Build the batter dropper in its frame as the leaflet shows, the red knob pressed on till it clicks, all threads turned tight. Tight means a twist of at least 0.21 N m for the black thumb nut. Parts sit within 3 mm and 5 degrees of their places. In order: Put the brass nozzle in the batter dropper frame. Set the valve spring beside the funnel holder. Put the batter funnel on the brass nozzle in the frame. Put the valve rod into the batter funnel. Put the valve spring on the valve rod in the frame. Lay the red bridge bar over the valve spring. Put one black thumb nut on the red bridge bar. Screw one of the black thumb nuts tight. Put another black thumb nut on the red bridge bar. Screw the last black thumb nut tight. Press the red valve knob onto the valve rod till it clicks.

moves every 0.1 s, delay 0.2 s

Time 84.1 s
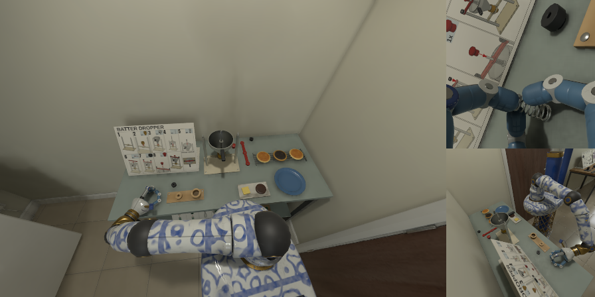C551 R405693335530526592492596475009t500489629i513503631m487503631e444621268

R500502499i493502497m507502497
R500502498t500498502i493503498
R500502497t500498502i494503498m506503498
R500501497
Rt500497502
R500501499
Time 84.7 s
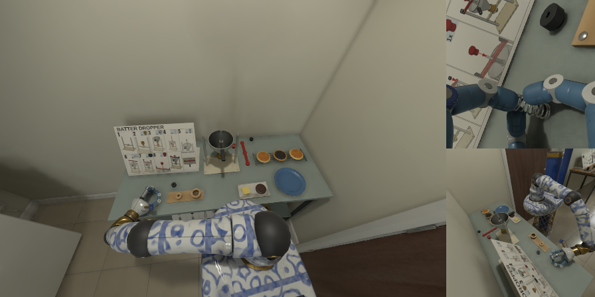C551 R404693335530526592492596475010t500489629i513504632m487503631e444621268

Rt500498502i495501498m505501498
hold
Ri496501498
R500500500m504501498
Rt500496502i499503498m501503498
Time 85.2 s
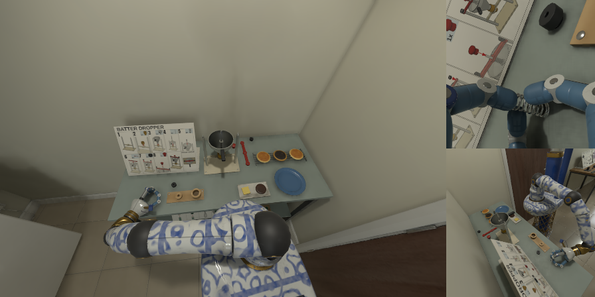C551 R404693334531526592492596475011t500488629i514504632m486504632e444621267

Rt500490503i505506500m495506500
R500499500t500488503i508508501m492508501
Rt500491501i508506501m492507501
R500498500m495504501
R500498500499500501500t500498500
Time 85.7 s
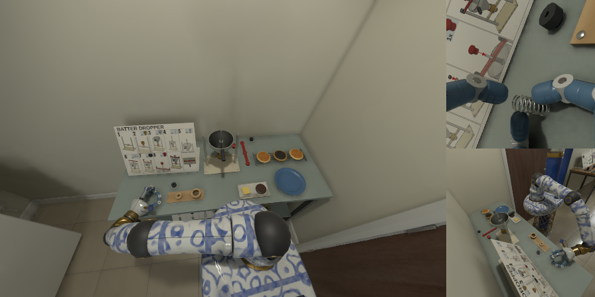C551 R404693334531527591492596475028t500477632i519511632m481510632e444621267

R501499502494500503500
R501500503488500504500
R501499503484500505500
R500499501482500506500
R500498500478500507500
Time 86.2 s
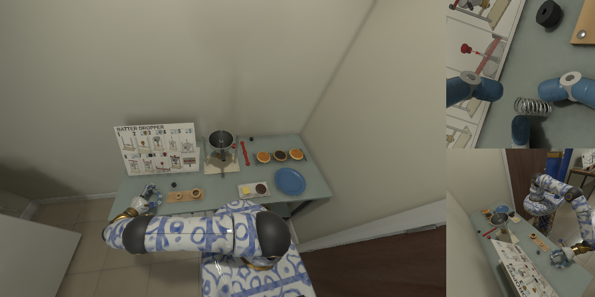C551 R405693335529538588488592464036t500474632i523513632m478513633e444614269

R500499500474500509500
R500499501472500510500
R499500501471500509500
R499500500471500509500
R500500501471501510500
